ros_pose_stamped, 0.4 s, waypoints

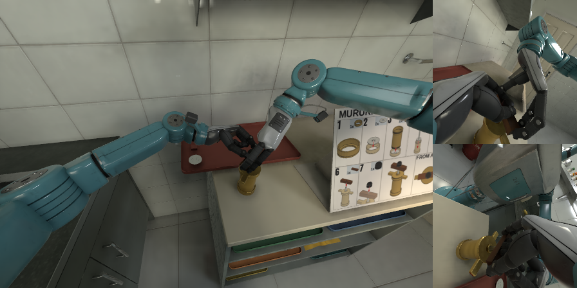R 470 -172 151, 24 28 -93, -75 66 0, 80, tips 15 0 126, 24 91 128, 5 99 126. L 475 -165 162, -73 -59 -34, -63 78 -1, 9, tips 16 -29 125, 15 -61 125, 7 -45 63. Base. Head -10 40. Camera 183 -15 456, 75 -13 -64, -17 -98 0
right_pose: {position: {x: 0.4698, y: -0.1716, z: 0.1509}, orientation: {x: -0.407, y: 0.893, z: 0.078, w: 0.172}}
right_gripper: {position: 0.0797}
right_thumb: {thumb_x: 0.0154, thumb_y: 0.0002, thumb_z: 0.1261}
right_index: {index_x: 0.0245, index_y: 0.0910, index_z: 0.1279}
right_middle: {middle_x: 0.0051, middle_y: 0.0989, middle_z: 0.1256}
left_pose: {position: {x: 0.4750, y: -0.1654, z: 0.1622}, orientation: {x: 0.271, y: -0.774, z: 0.194, w: 0.538}}
left_gripper: {position: 0.0088}
left_thumb: {thumb_x: 0.0162, thumb_y: -0.0292, thumb_z: 0.1247}
left_index: {index_x: 0.0154, index_y: -0.0615, index_z: 0.1248}
left_middle: {middle_x: 0.0066, middle_y: -0.0445, middle_z: 0.0627}
base: {forward: 0.0000, left: 0.0000, turn_left: 0.000}
head: {pan: -0.175, tilt: 0.699}

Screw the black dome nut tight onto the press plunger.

right_pose: {position: {x: 0.4694, y: -0.1706, z: 0.1508}, orientation: {x: -0.411, y: 0.892, z: 0.079, w: 0.173}}
right_gripper: {position: 0.0650}
right_thumb: {thumb_x: 0.0104, thumb_y: 0.0302, thumb_z: 0.1261}
right_index: {index_x: 0.0220, index_y: 0.0867, index_z: 0.1283}
right_middle: {middle_x: 0.0074, middle_y: 0.0755, middle_z: 0.1243}
left_pose: {position: {x: 0.4746, y: -0.1651, z: 0.1630}, orientation: {x: 0.269, y: -0.774, z: 0.192, w: 0.539}}
left_gripper: {position: 0.0120}
left_thumb: {thumb_x: 0.0161, thumb_y: -0.0269, thumb_z: 0.1242}
left_index: {index_x: 0.0154, index_y: -0.0641, index_z: 0.1250}
left_middle: {middle_x: 0.0065, middle_y: -0.0440, middle_z: 0.0630}
